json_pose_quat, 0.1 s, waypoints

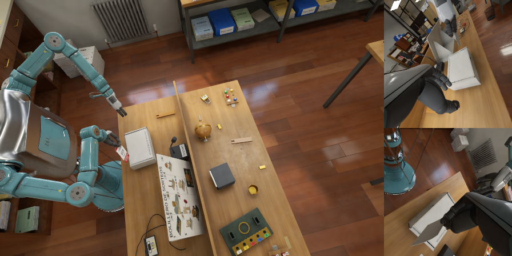R 393 -74 233, 29 -40 -87, -2 91 -42, 0, tips 12 45 122, 21 44 124, 3 49 123. L 428 170 193, 0 -1 -100, -49 87 -1, 39, tips 15 -20 124, 21 -74 125, 4 -74 125. Base. Camera 787 -652 1311, 4 45 -89, 96 -26 -10
{"right": {"position": [0.393, -0.074, 0.233], "rotation": [0.141, -0.042, 0.966, -0.213], "gripper": 0.000, "thumb": [0.012, 0.045, 0.122], "index": [0.021, 0.044, 0.124], "middle": [0.003, 0.049, 0.123]}, "left": {"position": [0.428, 0.170, 0.193], "rotation": [0.001, 0.255, -0.967, 0.003], "gripper": 0.039, "thumb": [0.015, -0.020, 0.124], "index": [0.021, -0.074, 0.125], "middle": [0.004, -0.074, 0.125]}, "base": [0.000, 0.000, 0.000]}

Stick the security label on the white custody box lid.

{"right": {"position": [0.421, -0.059, 0.230], "rotation": [0.227, -0.069, 0.966, -0.098], "thumb": [0.022, 0.059, 0.116], "index": [0.019, 0.033, 0.118], "middle": [0.005, 0.042, 0.119]}, "left": {"position": [0.455, 0.145, 0.173], "rotation": [-0.003, 0.236, -0.972, 0.002], "gripper": 0.040, "thumb": [0.015, -0.019, 0.124]}}
